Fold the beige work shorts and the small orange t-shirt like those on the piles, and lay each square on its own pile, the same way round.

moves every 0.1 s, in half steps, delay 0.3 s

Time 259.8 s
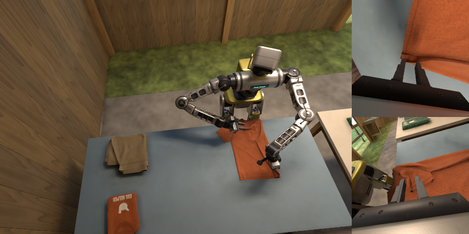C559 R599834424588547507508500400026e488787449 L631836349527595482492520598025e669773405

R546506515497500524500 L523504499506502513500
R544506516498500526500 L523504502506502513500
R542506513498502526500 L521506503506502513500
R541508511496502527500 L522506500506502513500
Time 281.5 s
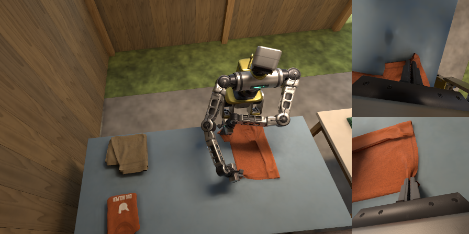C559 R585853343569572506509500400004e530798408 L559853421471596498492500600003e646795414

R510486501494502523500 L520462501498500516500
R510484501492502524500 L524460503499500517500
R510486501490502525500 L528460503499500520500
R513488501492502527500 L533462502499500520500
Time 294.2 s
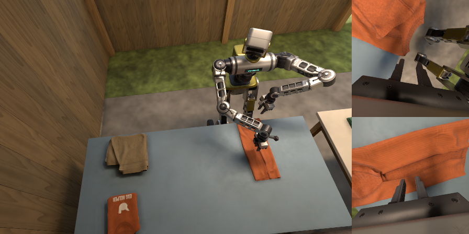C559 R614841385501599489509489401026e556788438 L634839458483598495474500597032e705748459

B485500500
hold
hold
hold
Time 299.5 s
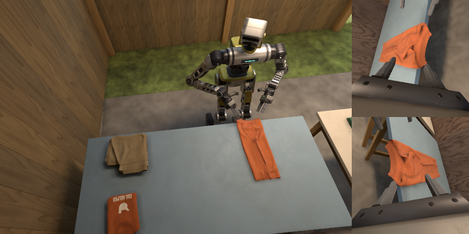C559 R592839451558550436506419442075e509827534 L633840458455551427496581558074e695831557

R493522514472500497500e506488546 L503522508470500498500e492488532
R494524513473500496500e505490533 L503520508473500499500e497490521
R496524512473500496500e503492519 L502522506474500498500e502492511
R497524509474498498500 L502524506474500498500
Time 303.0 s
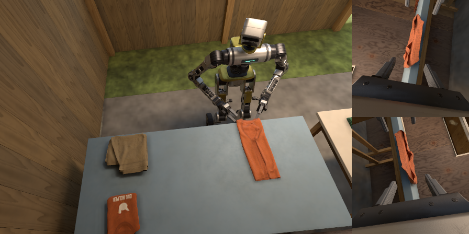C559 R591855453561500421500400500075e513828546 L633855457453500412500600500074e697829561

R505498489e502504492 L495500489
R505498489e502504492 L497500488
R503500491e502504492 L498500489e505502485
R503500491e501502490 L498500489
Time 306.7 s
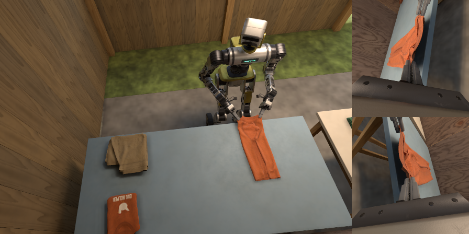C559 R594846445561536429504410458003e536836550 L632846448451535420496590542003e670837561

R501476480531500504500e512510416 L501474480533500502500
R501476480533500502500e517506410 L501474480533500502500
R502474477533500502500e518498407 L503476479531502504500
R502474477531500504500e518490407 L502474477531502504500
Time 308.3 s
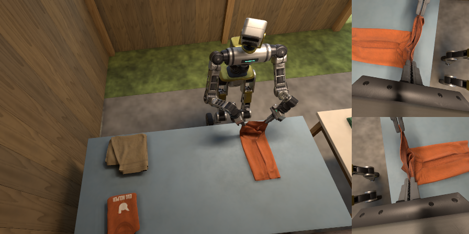C559 R596826423555583490508482402003e540823482 L634826426447582481492518598003e676824493

R502494484513500501500e499474477 L502494484511498502500e507474478
hold
L500500500500500500500
hold
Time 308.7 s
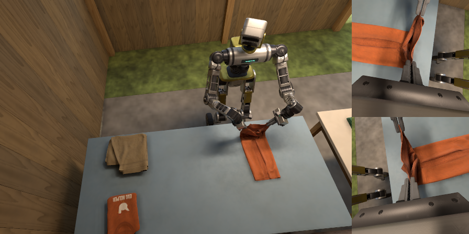C559 R596824417555584502509497400003e540813472 L634824421446584493492503600003e679814483

hold
hold
hold
hold
hold
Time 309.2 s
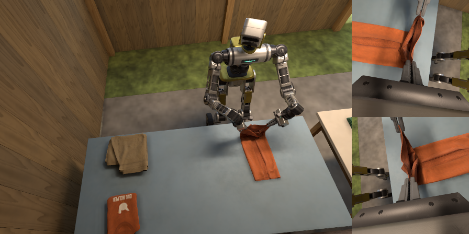C559 R596823416554584505509500400003e539812471 L634823419445584495492500600003e680813483

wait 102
B501500500
B506500500
B517500500
B530500500
B541500499
B550500499
B557500499
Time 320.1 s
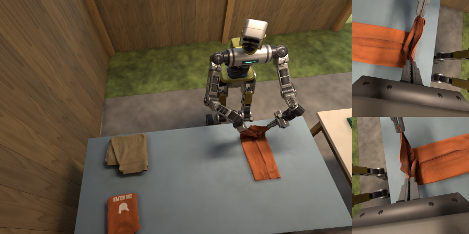C559 R597823413554584505509500400003e540812467 L634823417445584495492501600003e680813479

B562500499
B563500499
B560500500
B555500500
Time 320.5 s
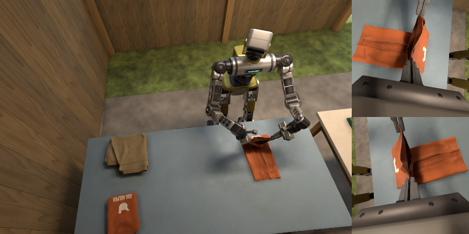C559 R598823388554584505508500400003e541812446 L636823391445584496492500600003e682813458

B549500499
B540500499
B529500500
R499498503 B516500500
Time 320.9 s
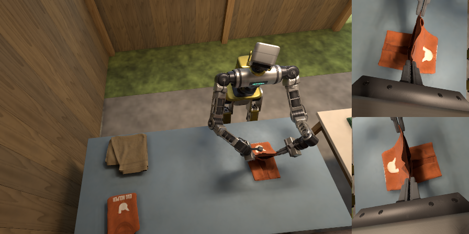C559 R601823362554584505508501400003e544812420 L638823365445584496492500600003e684813431

hold
hold
hold
hold
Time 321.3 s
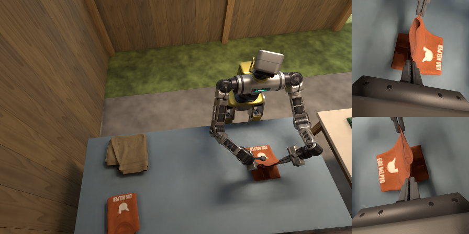C559 R601824351554584505508501400003e545812406 L639824354445584496492500600003e685813417

hold
hold
hold
hold
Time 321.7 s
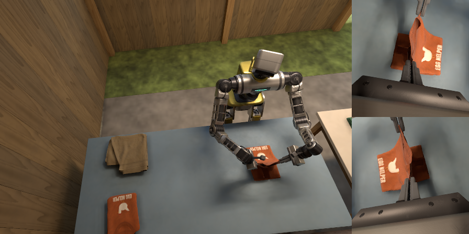C559 R601823352554584505508500400003e545812406 L639823355445584496492500600003e685813418

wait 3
R502506496 L501506497
R502514492503500501500e493494497 L502514492503500501500e509494499
R502520489e488488493 L502520489504500499500e517488496
R503522486503500501500 L504522488504500499500e519486497
R505526485504500499500 L506526487504498499500e517488496
R506530484504500499500 L506530484506498501500e507492496
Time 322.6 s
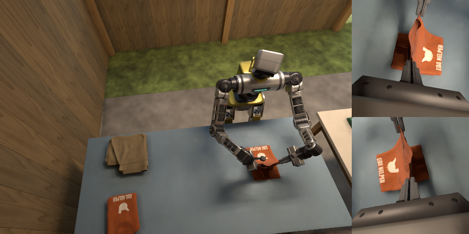C559 R601825351554584506508501400003e544811406 L639825354445584496492499600003e686813417

R505532482503500501500 L505532482
R503534483504500502500 L503532483504500499500
R503534483506500501500 L505534485504500499500
R506534484504500499500 L505534485504500499500
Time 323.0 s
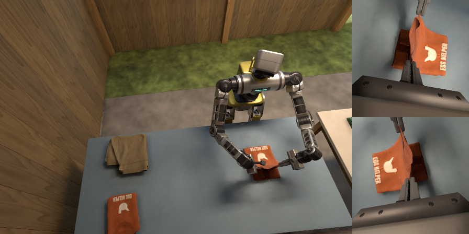C559 R602831348554584508508504400003e545810405 L640831351445584499492495600003e689810416

R505532485504500499500 L505532485504500499500
R503528486 L503528486504500499500
R502524489503500501500 L502524489503500501500
R502520492 L502518492503500501500
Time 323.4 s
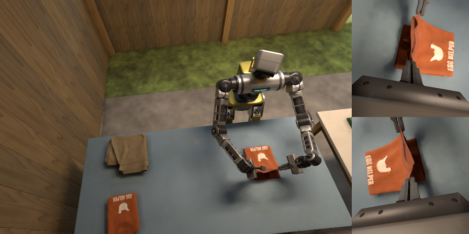C559 R603838344554584511509508401003e548809403 L641838347445584502492492599003e687809415

R502510496501502502500 L501510494
hold
hold
hold
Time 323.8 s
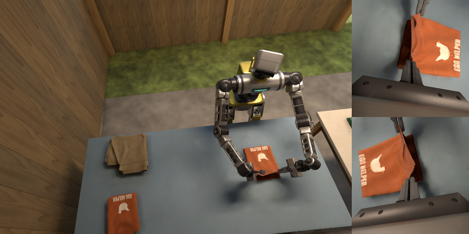C559 R604844341554583513509510401003e551807402 L642844345445583504492489599003e685807413

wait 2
L501500502
R498500501
hold
R500500500502498499500
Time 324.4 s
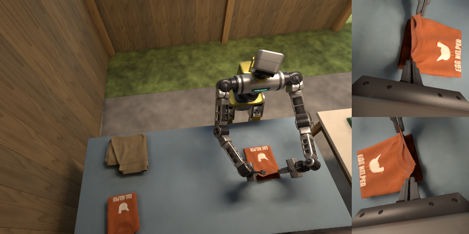C559 R604844341553584513508510401003e551807402 L642844344445583504492489599003e684807412

hold
hold
hold
R501502494497500499519 L499502496497500499519
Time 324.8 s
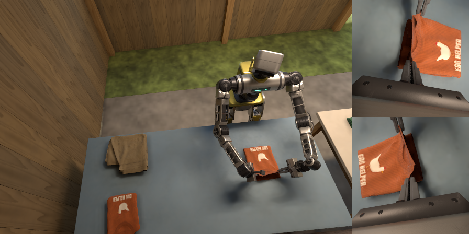C559 R604844341554583513509510401003e551807402 L642844344445583504492489599003e684807413

R501504487496500501500 L501504487493500500500
R502504484493500500500 L502504484493500500500
R501502483493500500500 L502504482493500500500
R500504478493502500500 L500504478493500500500
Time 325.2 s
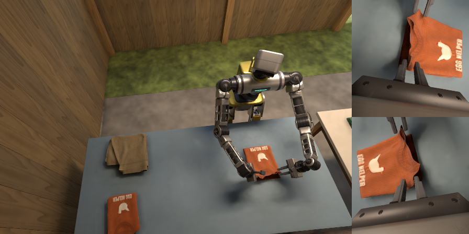C559 R604844340554583512509509401022e551807401 L642844344445584503492491599022e684807413

R502502474490500499500 L501504476492500498500
R502502474490500499500 L502502474490500499500
R502502477490500499500 L503500476490500499500
R501498483489500498500 L505498482489500498500
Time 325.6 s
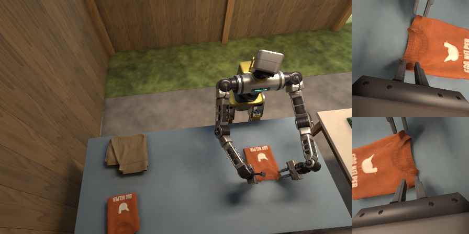C559 R604845336554584507508504400022e552805400 L642845339445584498492497600022e684805412

R498490487487500499500 L504492488487498499500
R493482490487500499500 L508482495487498499500
R491474494487500499500 L511474495487500499500
R492470498487500499500 L511470498487500499500
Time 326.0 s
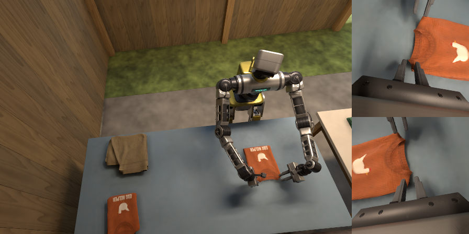C559 R605845332555584502509496400022e553804400 L643845335446584492492504600022e683804410

R491470501487500499500 L508470504487500499500e514514515
R491472508489500498500e481518515 L505470511488500500500e514518517
R491472515490500499500 L505470516490500499500
R492470520490500499500 L504472521492500498500
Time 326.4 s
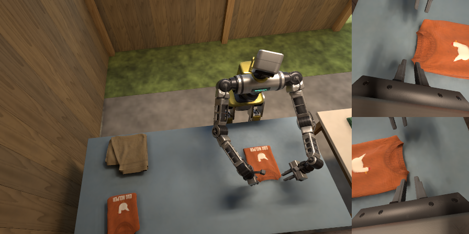C559 R603839330555583492509485402022e549806401 L645839334447583483491515598022e687806413

R494472520492500498500 L503472522492500498500
R497484514 L502484513
L501496504498500501500
hold
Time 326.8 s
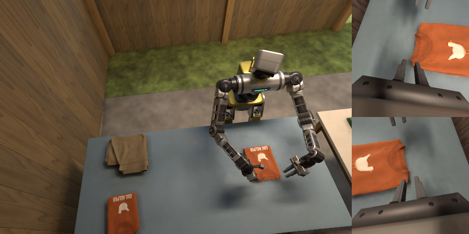C559 R601832334556582485508477403022e544809404 L646833338448582476491523597022e691810417

R500500500500500500500
hold
R499502503 L498500501
R501502516503500501500 L493500514503500501500
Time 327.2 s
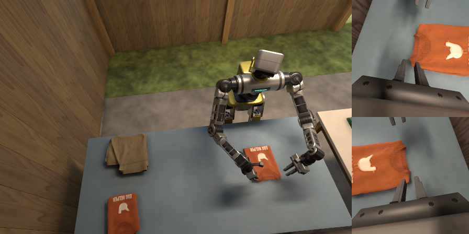C559 R601831335556582485508476403022e542810406 L646831339447581475491524597022e693811419

R504502531506500501500 L486502530506500498500
R505504544507500503500 L484504542508502497500
R505508552509500503500 L481506548509502499500
R505512554509500503500e494522520 L479510552512500500500
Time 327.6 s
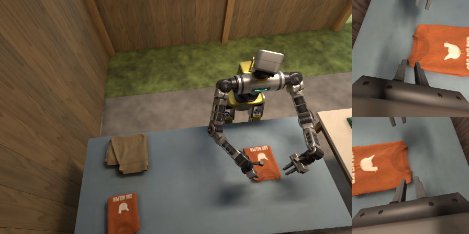C559 R601831337556582486508477403022e542811406 L645831341447582476491523597022e693811419

R506512556509502503500e495524522 L480512554513500498500e496522519
R507514558512502504500e495522522 L480514554511500498500
R507518558512500504500 L479516555511500498500
R508522559511498502500 L478522558513500498500
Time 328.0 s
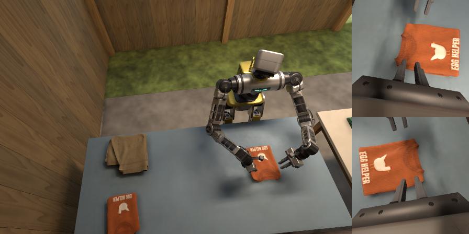C559 R602833347554584490509483402022e539815410 L641833351448584481492517598022e694815423

R508526559511500502500 L477528556512500500500
R508532552511500502500 L481530551512500500500
R505534544509500503500 L485532543512500500500
R503532529508500502500 L488532529
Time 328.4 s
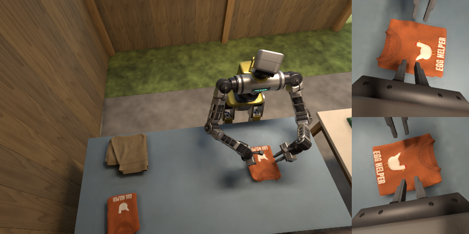C559 R604838362552586498508492401022e538820416 L636837365450586490492507599022e694820428

R499528517506500501500 L494530516504500499500
R499526510 L498526508
R500524507e503510512 L500524507e494510513
R499520503e505510511 L501520504
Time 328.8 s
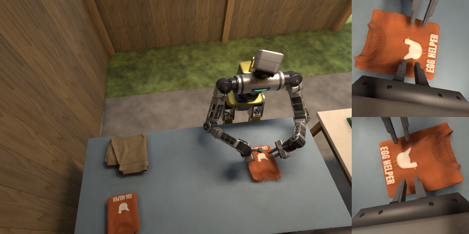C559 R605845370550586503508499400022e536824421 L633844373450587495492501600022e694824433

R500516500 L500516500
hold
L500502500
R500500500
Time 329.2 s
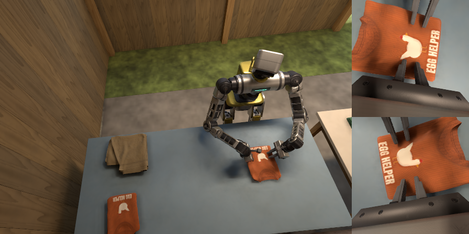C559 R605849372550587504508500400022e537826424 L633849374450587496492500600022e693826436

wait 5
L500502500
hold
hold
hold
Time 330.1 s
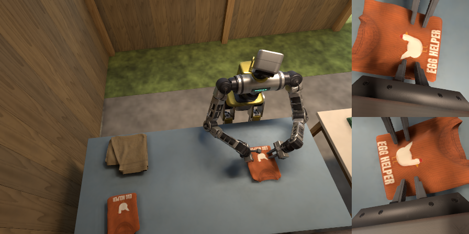C559 R605850371550587504508500400022e537826424 L633850374450587496492500600022e693826436

R500502500 L500502500
hold
R501500502
hold
R500500500 L500502500
R500502500
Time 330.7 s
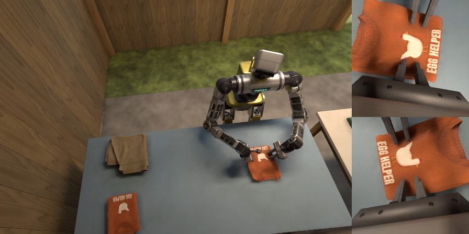C559 R605850372550587504508500400022e537826424 L633850374450587496492500600022e693826436

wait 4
L500502500
hold
hold
hold
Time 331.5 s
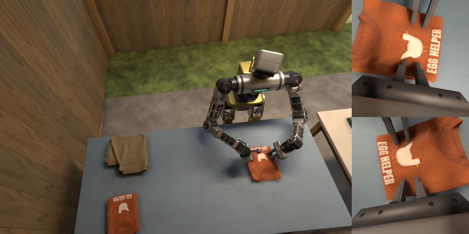C559 R605850372550587504508500400022e537826424 L633851374450587496492500600022e693826436

R500502500 L500502500
hold
R500502500 L500504500
R500502500
hold
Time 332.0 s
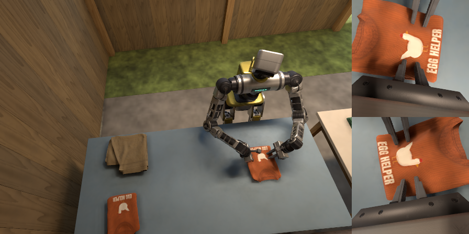C559 R605851372550587504508500400022e537826424 L633851374450587496492500600022e693826436

R500502500 L500502500
R500502500
R500502500 L500504500
R500502500
R500502500
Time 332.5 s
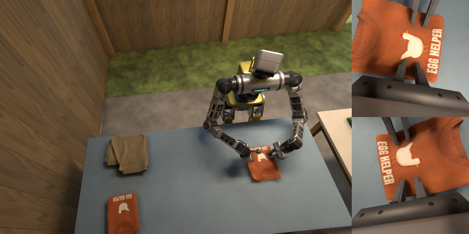C559 R605851372550587504508500400022e537826424 L633852374450587496492500600022e693826436

R500502500 L500502500
R500502500 L500504500
R500502500
R500502500
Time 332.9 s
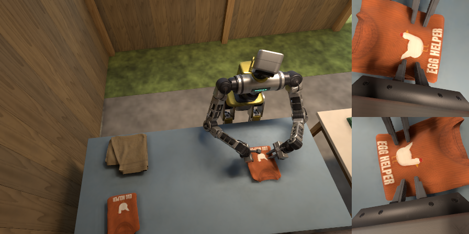C559 R605851372550587504508500400022e537826424 L633852374450587496492500600022e693826437

R500502500 L500502500
hold
hold
hold
R500502500 L500502500
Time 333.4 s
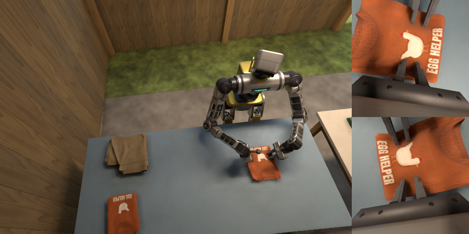C559 R605852372550587504508500400022e537826424 L633853374450587496492500600022e693826437

L500504500
hold
R500502500 B498500500
B490500500
B476500500
B465500500
